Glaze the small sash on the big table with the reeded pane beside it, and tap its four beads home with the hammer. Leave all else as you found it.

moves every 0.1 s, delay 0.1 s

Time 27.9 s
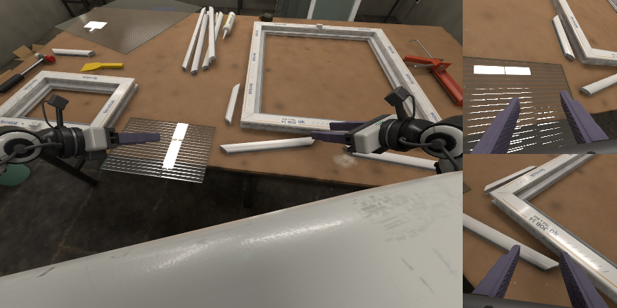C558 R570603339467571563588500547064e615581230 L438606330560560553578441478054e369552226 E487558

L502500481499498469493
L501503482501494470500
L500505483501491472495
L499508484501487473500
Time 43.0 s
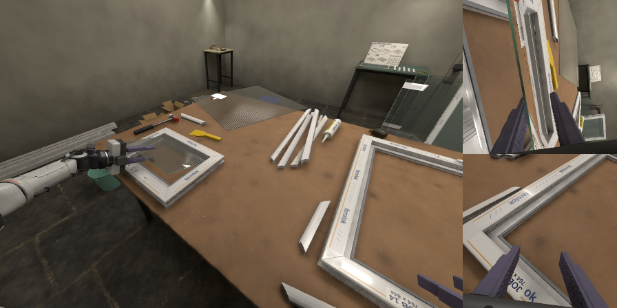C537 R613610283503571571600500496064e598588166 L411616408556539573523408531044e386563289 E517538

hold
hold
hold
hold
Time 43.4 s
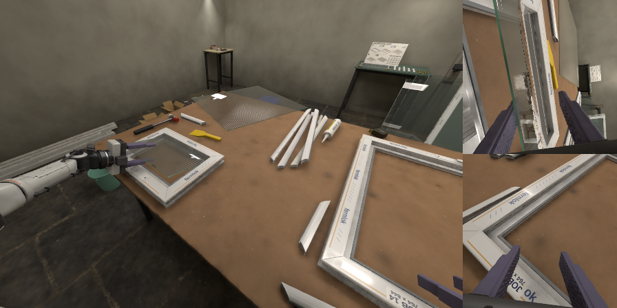C537 R613610283503571571600500496064e597588166 L411616408556539574524408531061e386563289 E517538

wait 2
L500500500499500501500
L500502500496501503500
L501503500493501505500
L501504501490500507500
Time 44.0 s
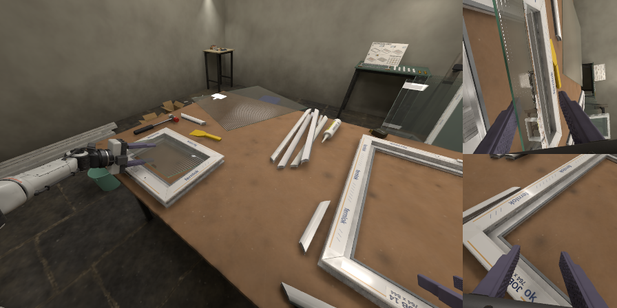C537 R613610283503571571600500496064e598588166 L412617408555545571527411536061e387561291 E517538

L501506501488500509500
L500507500487500511500
L500508500487500511500
L500507499488500509500
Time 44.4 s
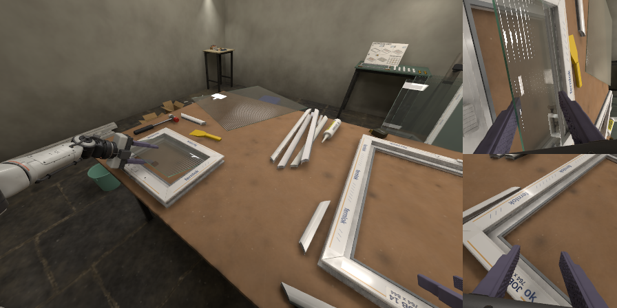C537 R613610283503571571600500496064e598588166 L412620408546565561539424551061e389555296 E517538

L499505498490500507500
L496502495494500505500
L494500492497500503500
L492499489
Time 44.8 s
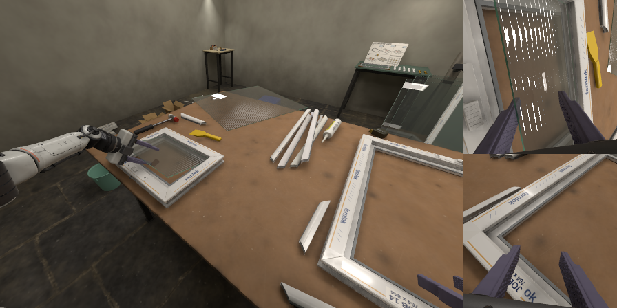C537 R613610283503571571600500496064e597588166 L410622406541574554545432558060e390552298 E517538

L491498488
L491497488
L491496488
L492493489
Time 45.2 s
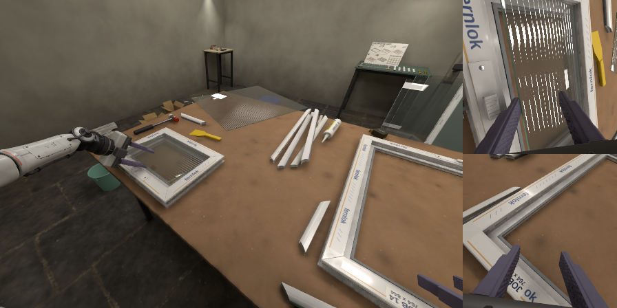C537 R613610283503571571600500496064e598588166 L406621401541574553545433559061e385550293 E517538

L493490491
L494487492
L494485491
L494477492499500500500
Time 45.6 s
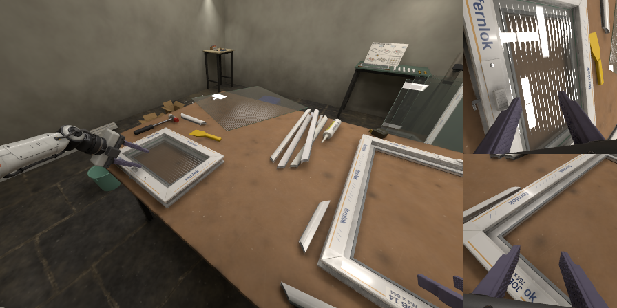C537 R613610283503571571600500496064e597588166 L403616398541574554545433558060e380547289 E517538

L494474492
L496478493
L497486496
L498494498
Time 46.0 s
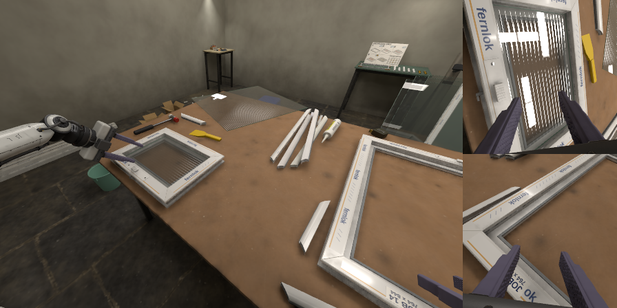C537 R613610283503571571600500496064e597588166 L401607395541574553545433559060e377543285 E517538

L500498500
hold
hold
hold
hold
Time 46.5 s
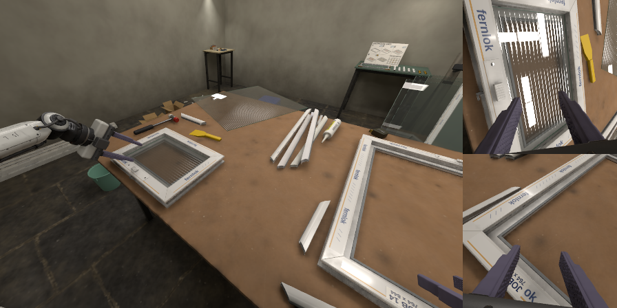C537 R613610283503571571600500496064e597588166 L401606395541574553545433559060e377543285 E517538

L500502499
L500503499
hold
hold
hold
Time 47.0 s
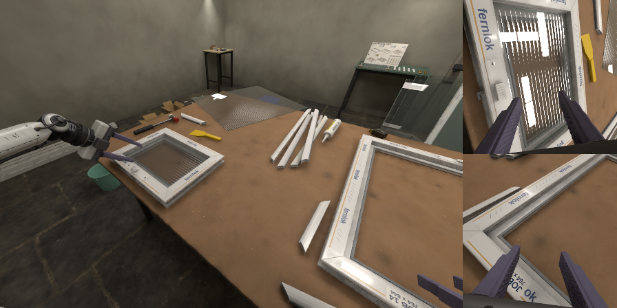C537 R613610283503571571600500496064e597588166 L401607395541574553545433559060e377543285 E517538

B499500496
B499500484
B500500467
R501500499 L502500501 B501500451
L503500502 B500500440
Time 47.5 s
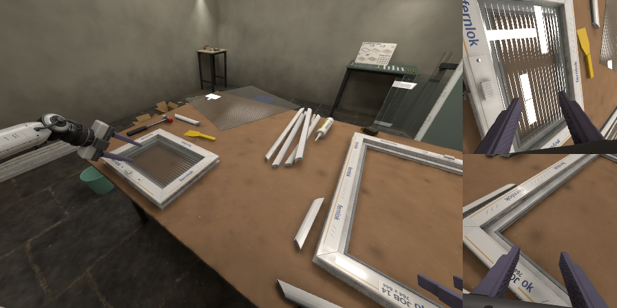C537 R613610283503571571600500496064e597588164 L401607395541574553545433559060e379543288 E517538

L502500501 B500500435
R500500499 B500500435
B500500441
B500500451
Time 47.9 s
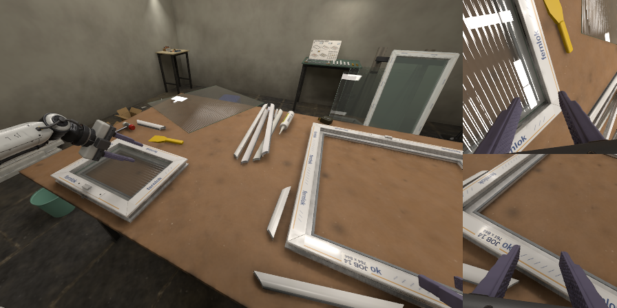C537 R613610283503571571600500496064e596588164 L402607395541574553545433559060e379543288 E517538

B500500466
R500500501 B500500483
L498500499
R499500501 L497500499
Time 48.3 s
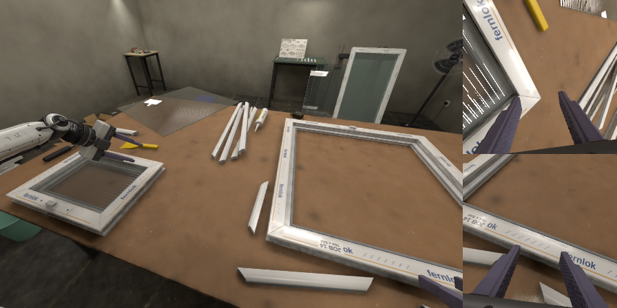C537 R613610283503571571600500496064e597588166 L402607395541574553545433559060e377543285 E517538

hold
hold
hold
L512499495500503503500
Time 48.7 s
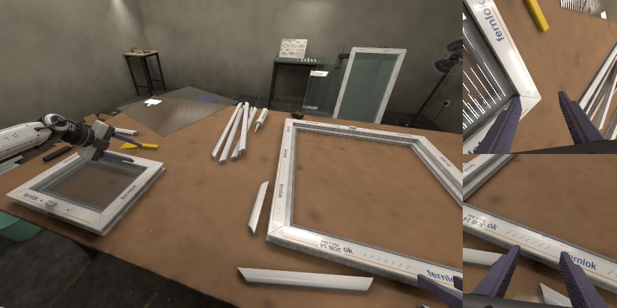C537 R613610283503571571600500496064e597588166 L401607395541574553545433559060e377543285 E517538

L526498490501506506497
L541497485502509509500
L550498480502511512500
L556499478502512513500
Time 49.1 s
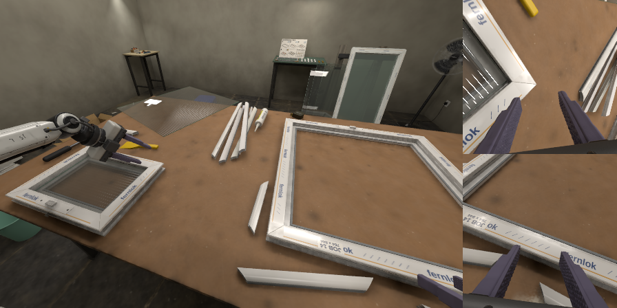C537 R613610283503571571600500496064e597588166 L417606389537578550561439551057e375541283 E517538

L558500478503513513495
L559502478504514513500
L559504478504514513500
L558505478505513513500
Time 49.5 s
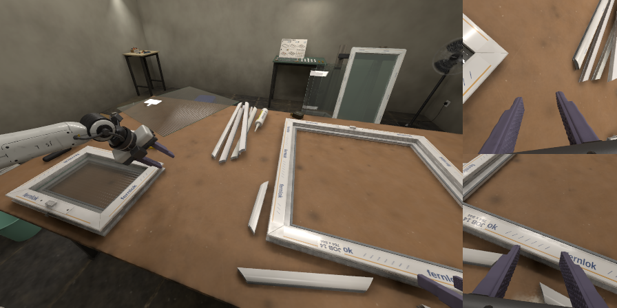C537 R613610283503571571600500496064e597588166 L446607378529583548582453531052e378541287 E517538

L558506479506513513496e519503523
L558508480507513512500e523503526
L558509480507513511500e528505528
L558510480507513511500e531508528
